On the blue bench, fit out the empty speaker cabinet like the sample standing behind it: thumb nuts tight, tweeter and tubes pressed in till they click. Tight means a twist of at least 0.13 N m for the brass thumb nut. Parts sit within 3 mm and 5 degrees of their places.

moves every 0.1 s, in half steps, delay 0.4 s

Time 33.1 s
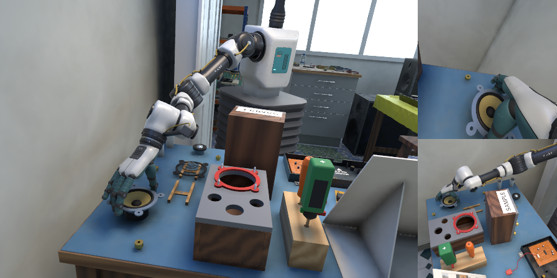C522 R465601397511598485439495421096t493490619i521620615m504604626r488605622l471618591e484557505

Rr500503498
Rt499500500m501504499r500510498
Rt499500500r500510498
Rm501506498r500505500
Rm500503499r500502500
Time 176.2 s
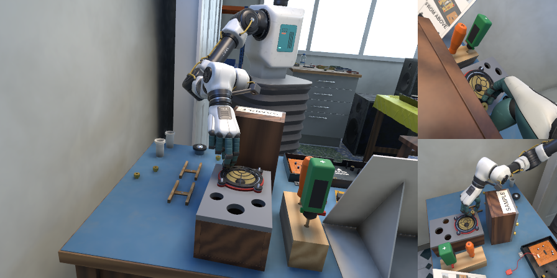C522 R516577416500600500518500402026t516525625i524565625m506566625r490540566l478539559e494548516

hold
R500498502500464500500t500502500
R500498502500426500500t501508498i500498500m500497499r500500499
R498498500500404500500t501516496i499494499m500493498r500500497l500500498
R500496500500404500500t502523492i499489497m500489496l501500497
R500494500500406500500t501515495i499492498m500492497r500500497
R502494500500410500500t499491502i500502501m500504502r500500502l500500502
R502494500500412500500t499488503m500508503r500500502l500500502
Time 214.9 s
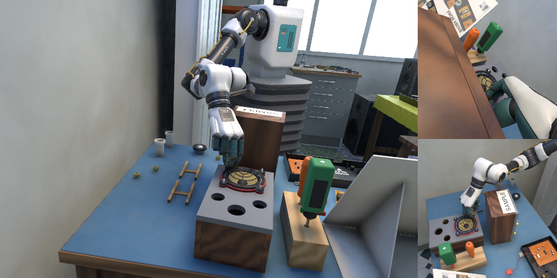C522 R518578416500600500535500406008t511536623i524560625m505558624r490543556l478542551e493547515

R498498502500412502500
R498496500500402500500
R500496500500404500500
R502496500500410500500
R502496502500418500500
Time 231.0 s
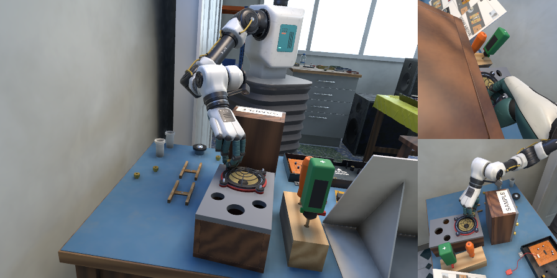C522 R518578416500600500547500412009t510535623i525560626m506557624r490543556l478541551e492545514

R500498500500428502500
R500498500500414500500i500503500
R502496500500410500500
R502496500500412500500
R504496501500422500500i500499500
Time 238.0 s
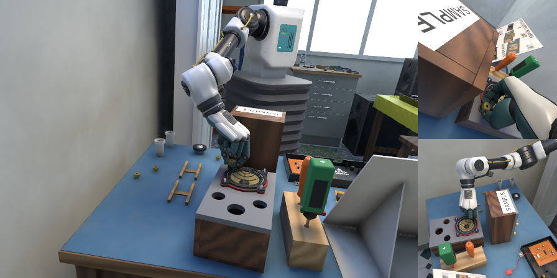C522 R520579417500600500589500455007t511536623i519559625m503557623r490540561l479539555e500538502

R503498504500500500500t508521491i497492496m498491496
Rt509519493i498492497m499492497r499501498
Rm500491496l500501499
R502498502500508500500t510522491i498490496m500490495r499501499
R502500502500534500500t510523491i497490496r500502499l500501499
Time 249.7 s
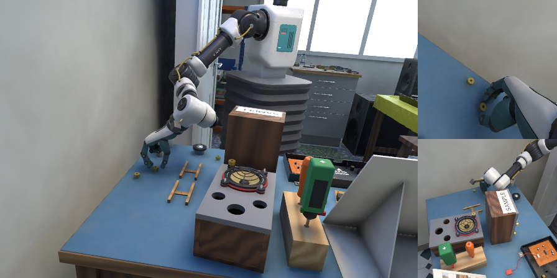C522 R463606458500600500401500517027t514526625i524568625m506567625r490540566l478539560e480547535

Rt501504500i500497500m500496500
Rt501505500i500496500m500495500
Rt501505500i500496500m500495500
Rt500505500i500496500m500495500
Rt500505500i500496500m500495500
Rt500505500i500496500m500495500
Rt500501500i500495500m500499500
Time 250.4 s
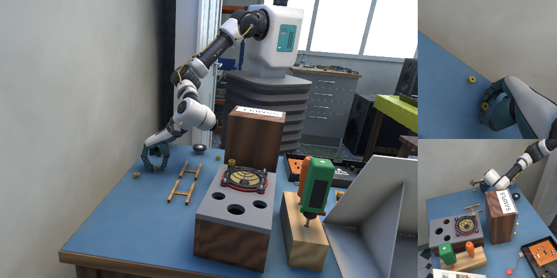C522 R463608458500600500401500516022t515528625i524565625m506565625r490540566l478539560e481548535

Rt500503499i500499500m500498499
Rt501512496i499496498m500495497r500500499l500500499
Rt502520493i498494497m500491496r500500497l501500497
Rt501517495m500492497
Rt501515495i499492498r500500497l501501497
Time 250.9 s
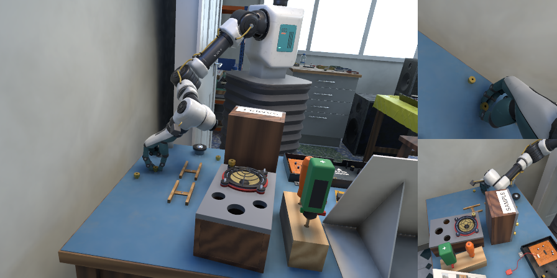C522 R463608458500600500401500516012t515533625i524560626m506559626r490540566l478539560e481548535

Ri499491497r500500497l501501497
hold
Rr500500497l500500498
Rr500500497l500500498
hold
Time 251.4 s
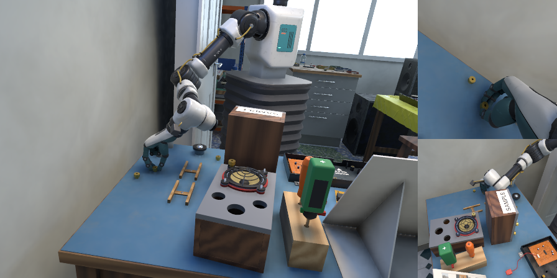C522 R463608458500600500401500516009t516536624i523561625m506558625r490540563l479539557e481548535

Rt501516494r499501497l500501498
Rm499493496
Ri498491497
R502494502t501516494m500492496r500501499l500501499
R502486502i498489496m500494497
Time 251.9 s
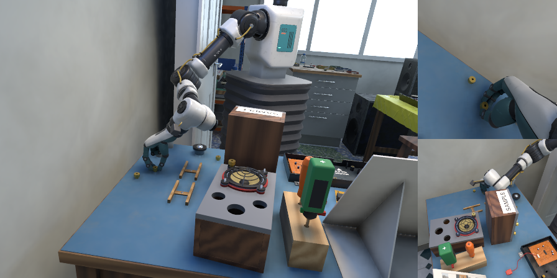C522 R463608458500600500401500516009t516535624i524561625m506558625r491540559l479540553e481548535

R502476502t502516494m500494498r500502499
R500460500
R500448500t502517494
R500454500
R502476502
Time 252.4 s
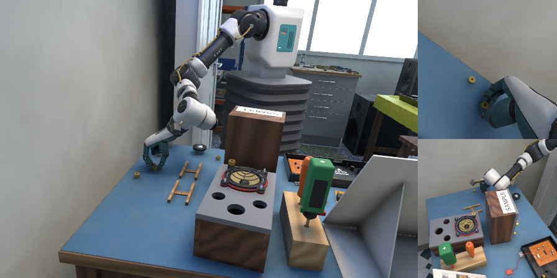C522 R463607458500600500401500516008t515536624i524561625m506557624r490542557l478541551e481548535

Rt502518493i498488496
Rm500493497
Rt502519493
hold
hold
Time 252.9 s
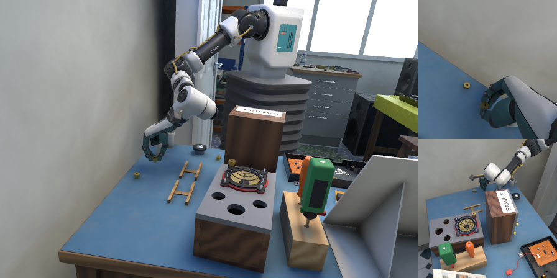C522 R463599458500600500401500517008t515536624i524561625m506556625r490543556l478542551e475541534

R504496497500492502500
R507496493498482502500
R509496486496470503500i497487495m500494497
R511496484494462503500
R513496481494458503500
R513496481494456503500
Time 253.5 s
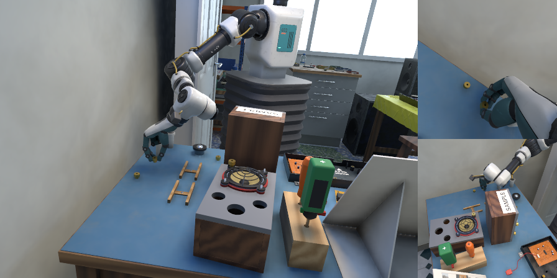C522 R463599458500600500401500515007t515537624i525561625m506556625r490543556l478542551e475541534

R514496479494456503500
R515498481494456503500
R516498479494456501500
R517496480496456501500
R518496478498458500500
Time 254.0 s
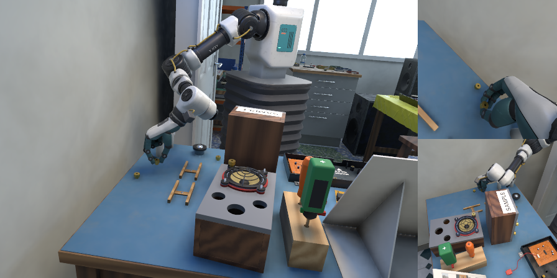C522 R465599454498600496401497485007t515537624i524561625m506556625r490543556l478542551e471538538

R520496480498458500500
R520496478498458498500
R522496479500456498500
R522496477500456500500
R524498477500456500500
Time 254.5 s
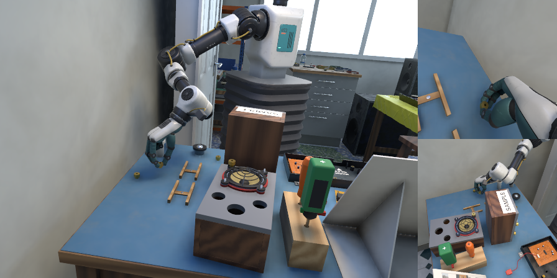C522 R469599449499600492413495451007t515537624i524561625m506556625r490543556l478542551e466531540

R526498477502456500500
R528496478502458502500
R528494478504458501500
R528492478504458501500
R530488478502456502500t503518493i497486495m500495498
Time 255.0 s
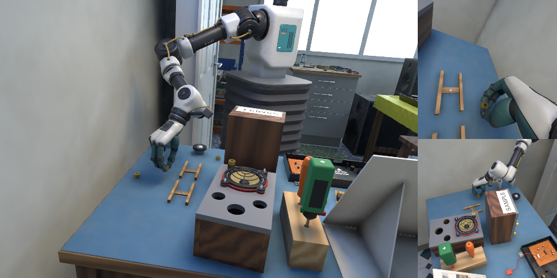C522 R474599443502600492436495424007t515537624i524561625m506556625r490543556l478542551e463525539

R532484477502456502500
R531480480502456502500
R532474477502456502500
R533470479502458502500
R535464479500458502500
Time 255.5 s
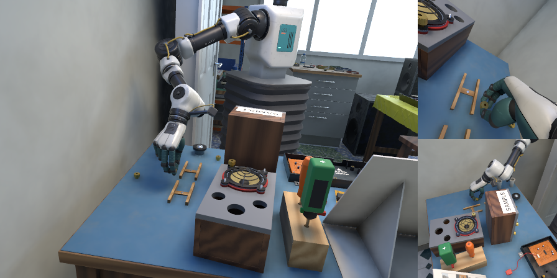C522 R480598438503600496467498406007t515537624i524561625m506556625r490543556l478542551e464525537

R535460481500456502500
R533458481500456502500
R535452481500456502500
R535450481500456502500
R535446481500456502500
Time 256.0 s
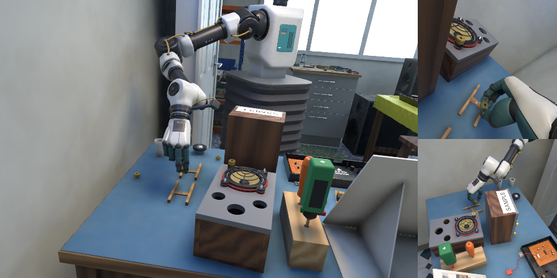C522 R488593433503600499502499400007t516536624i524561625m506556625r490543556l478542551e464522532

R535444481500456502500
R537440483500456500500
R538436484500456500500
R534438485500460500500
R528446488500466500500
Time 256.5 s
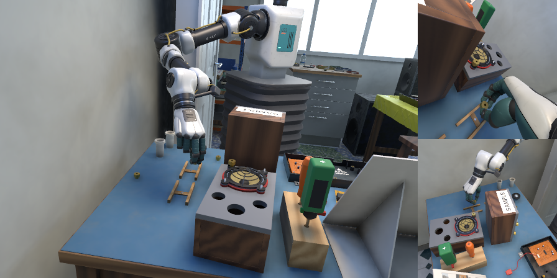C522 R496583428501600500537500407007t516536624i524561625m506556625r490543556l478542551e465518526

R519466492500478500500
hold
R502494502
Ri497485494
hold
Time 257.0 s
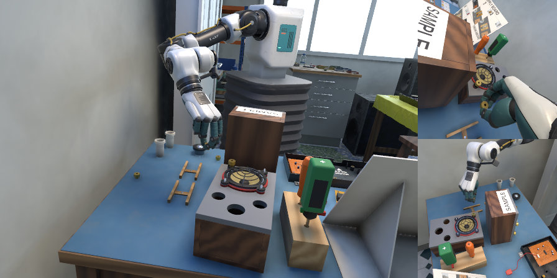C522 R504569424501600501566500425007t516536624i524561625m506556625r490543556l478542551e471522519

hold
hold
B500500508
B500500524
B500500543
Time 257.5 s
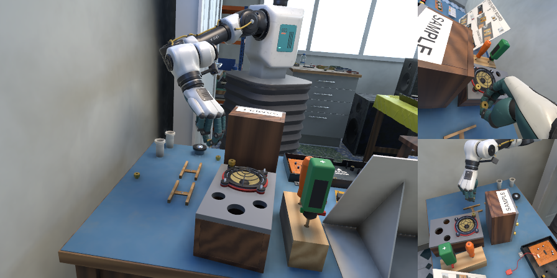C522 R504567423501600501569500428007t516536624i525561625m506556625r490543556l478542551e472523518

B500500556
B500500558
B500500552
B500500537
B500500517
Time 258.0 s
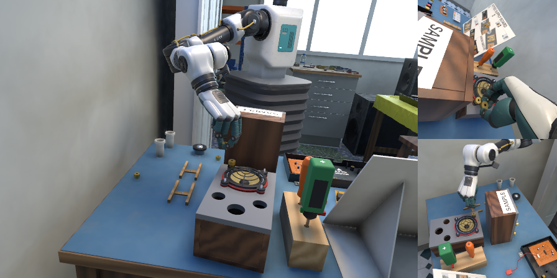C522 R517567418501600501575500433007t516536624i525561625m506556625r490543556l478542551e476523511

hold
R499496504500500500500
hold
hold
hold
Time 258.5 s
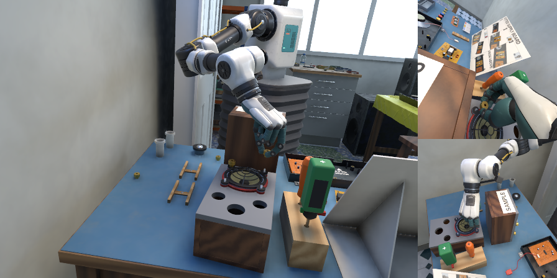C522 R540567411501600501583500444007t516536624i525561625m506556625r490543556l478542551e488523497

R502498502500490500500
R502498500500480500500
R504500497498468500500
R504500497498462500500
R504500499498460500500
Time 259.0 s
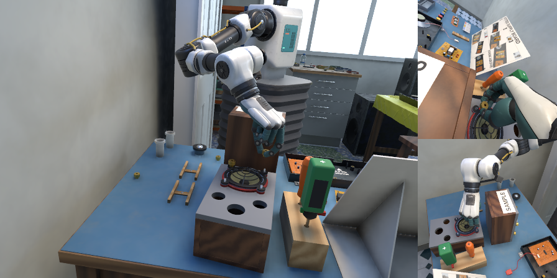C522 R539567412501600501583500444007t516536624i525561625m506556625r490543556l478542551e488524497

R504500499500458502500i496484493m500496498
R504500497500458502500
R506502499500460500500
R504516499498468500500
R502530502498478500500
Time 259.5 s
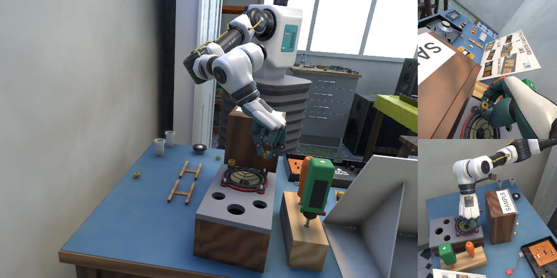C522 R540568411501600500595500469007t516536624i525561625m506556625r490543556l478542551e496528493

R500526502500488500500
R501508504
R501496504
hold
hold
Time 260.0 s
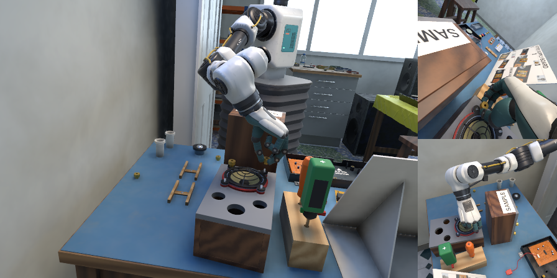C522 R541573410500600500600500495007t515536624i523561625m506556624r490543556l478542551e509531487

hold
hold
R501494504
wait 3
R499506504
R497516505
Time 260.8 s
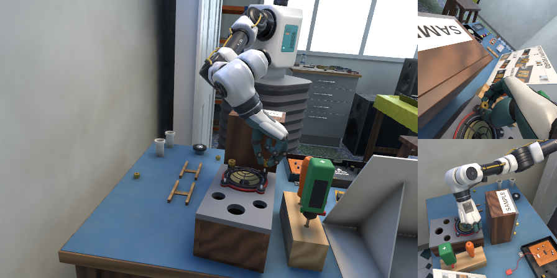C522 R541573410500600500600500496007t515536624i523561625m506556624r490543556l478542551e510531486

R497520507
R499514504
hold
hold
hold
R497498505498532502500
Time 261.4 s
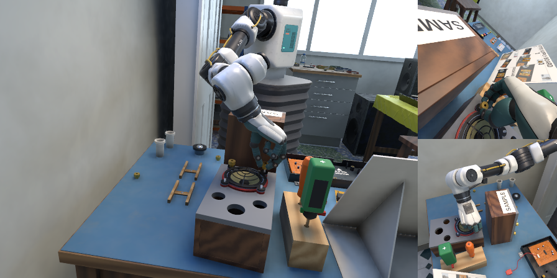C522 R540576410500600500600500496007t515536624i523561625m506556624r490543556l478542551e510532487

R497498505498562502500t502518493i498484494m500497499
R497496507498582500500
R497496507500584500500
R499498506500586500500
R501498506500580500500
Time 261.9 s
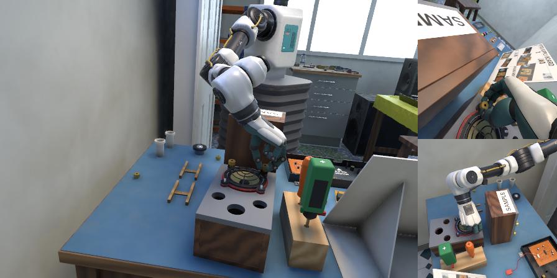C522 R540577410500600500600500491007t516536624i523561625m506556624r490543556l478542551e509532488

R501496504498554498500
R501496504
Rt505517494m500495498
hold
hold
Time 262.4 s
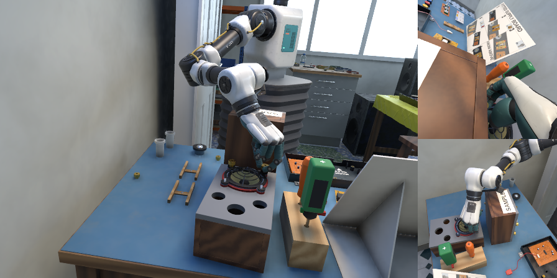C522 R540577411499600501572501431007t514537623i524561625m506557625r490543556l478542551e491531500

Rt502509497i498492497m500498499
Rt499500500i500499500m500501500
R501496504500498500500t499498500i500502500m500503500
R500498502500492502500t499496500i500504500m500504500
R502498502502468502500
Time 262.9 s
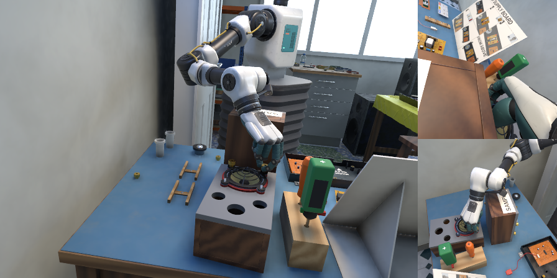C522 R540577411500600500564500423007t515536624i524561625m506557625r490543556l478542551e489531501

R502498502503442504500
R504496499503420506500m500502500
R504498499503410506500
R506498501503402506500
R504498501501402506500
R505496503499406506500t500499500i500498500m500501500r500499501l500499501
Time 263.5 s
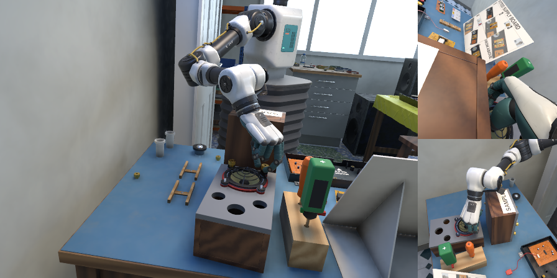C522 R540577411499600501577501436016t514532624i524566625m506561625r490543556l478542551e492532499

R505496505499436504500i500497500
hold
R497496507500494502500t500499500i500499500m500501500r500500502l501499502
R497496505500500502500r500500502l501499502
Rt501499500r500499506l501498503
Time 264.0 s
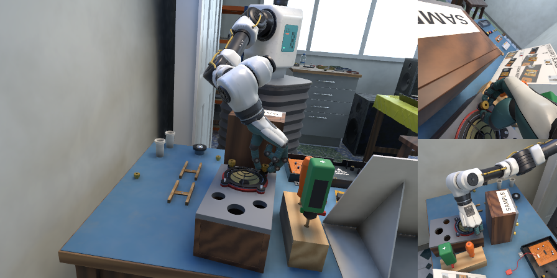C522 R540578410494600499600506507017t514532624i524565625m506562625r490543556l478541551e516532484

Rl500499504
R501496504r500499505
Rt501503500i499499500m500499500r500499504l500500504
R499496506500504500500t502518495i498491498m500492497r500500501l501501501
R499496504498524500500t500503500i500496500m500496500r500500502l501500502
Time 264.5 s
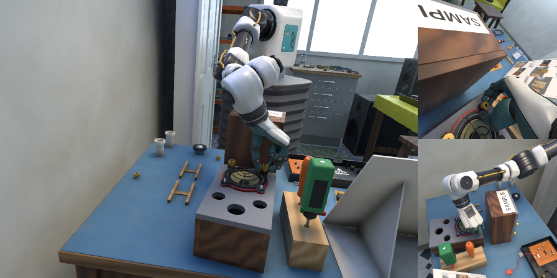C522 R541578410493600499598507520018t514531624i524563625m506564625r490541560l479539554e521530481

R499496504498558500500t501512496i499493498m500494498r500500499l501500500
R499496504500586500500t504526488i498485494m499490495r500500497l500500498
R499496506500596500500t505533483i497482492m499486492r500500497
R501496506500596498500t506529485i497483493m499488493r500500497l501500497
R503494506498596498500t508528487i496482493m500489496r500500497l501501498
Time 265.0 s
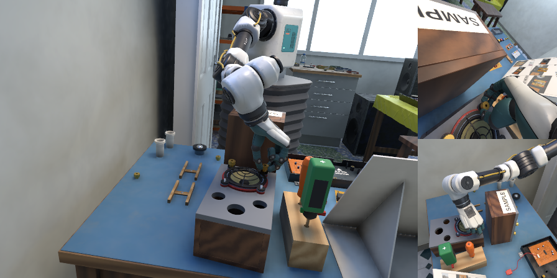C522 R541578410493600499599507516011t515535623i524562625m506560624r490540565l479539558e519531483

R505494505498596498500t509526488m500491496l501501498
R505494503500594500500t509523490i496484494m500492497r500500497l500500498
R505494503500586500500t508520492i497487495m500494498r500500497l500500498
R505494503498556500500t507515494i498489496m500497499l500500498
Rt506512496i499491497m501499500r500501498l500501498
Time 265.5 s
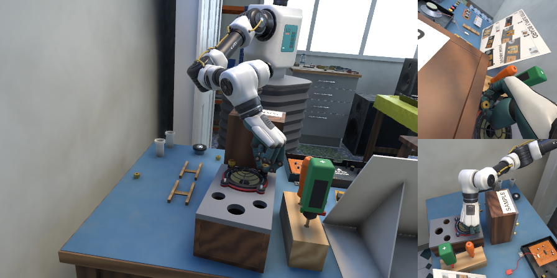C522 R540578411494600504583507445005t512539622i525561625m505557622r490540562l479539556e498534496

Rt506510497i499492498m501500500
R504496501500500500500t506508498m501500500r499501499l500501499
Rt505507498
Rt502504499i499496499r500500499
R504496501500496500500t500501500i500501500r501500500
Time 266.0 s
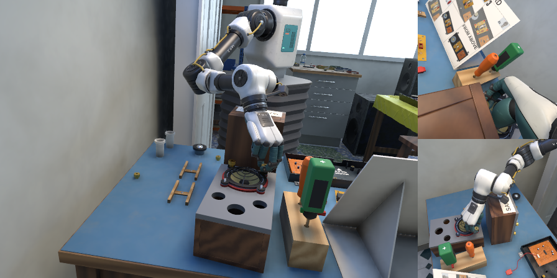C522 R540578411497600506542507409007t513537623i524561625m505557624r490540558l479540552e496538502

R505496503500474500500t500498500i500503500m500502500
R505496503500442500500t500498500i500503500m500503500
R504496501502418500500
R504496501500408500500m500502500
R502496502500406500500i500499499
R500496502500404500500
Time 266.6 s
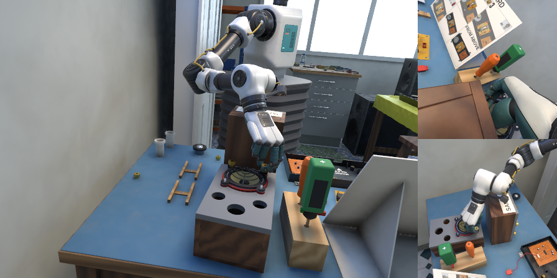C522 R540578411496600506550507414011t513535623i524563626m506558624r491541557l479541551e495538501

R500496500500404500500t500500499i500499500
R500496500500404500500
R502496502500410500500
R503496506500440500500t500499500r500500501l500499501
hold
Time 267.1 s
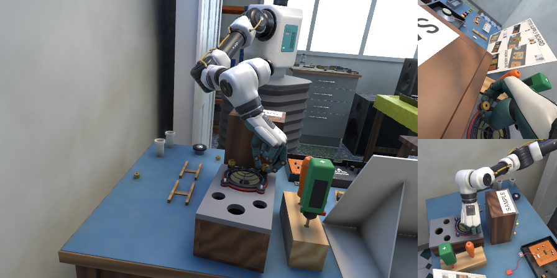C522 R540578410493600502595507471014t514533623i524563625m506561624r491541557l479541551e503534493

R497496507r500499502
Rl500500501
hold
R501496504500500500500
Rt501501502i499496500m501503502r499500507l501499507
